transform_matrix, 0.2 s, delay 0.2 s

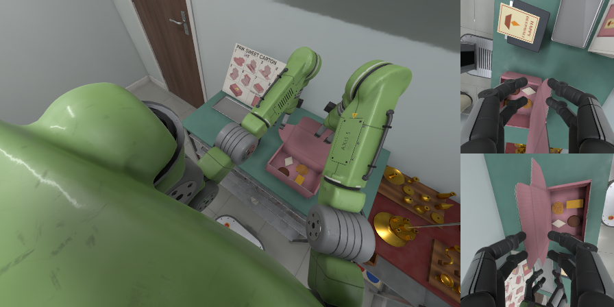R 566 -10 1127, 38 0 -93, -92 7 -38, 34, tips 19 -25 146, 18 25 146, -18 25 146, -18 -25 146. L 578 165 1039, 3 1 -100, 98 21 3, 31, tips 18 24 146, 18 -24 146, -18 -24 146, -18 23 146. Base. Camera 84 43 1558, 38 31 -87, 64 -77 0
right matrix: -0.066 -0.924 0.377 0.566 -0.998 0.070 -0.002 -0.010 -0.024 -0.376 -0.926 1.127; gripper: 0.034; thumb: 0.019 -0.025 0.146; index: 0.018 0.025 0.146; middle: -0.018 0.025 0.146; ring: -0.018 -0.025 0.146
left matrix: -0.208 0.978 0.028 0.578 0.978 0.208 0.009 0.165 0.003 0.029 -1.000 1.039; gripper: 0.031; thumb: 0.018 0.024 0.146; index: 0.018 -0.024 0.146; middle: -0.018 -0.024 0.146; ring: -0.018 0.023 0.146
base: 0.000 0.000 0.000

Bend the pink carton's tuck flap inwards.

right matrix: 0.000 -0.922 0.388 0.612 -1.000 0.000 -0.001 -0.005 0.002 -0.388 -0.922 1.122; index: 0.018 0.026 0.147
left matrix: -0.009 1.000 0.026 0.611 1.000 0.009 -0.001 0.174 -0.002 0.026 -1.000 1.034; ring: -0.018 0.024 0.146
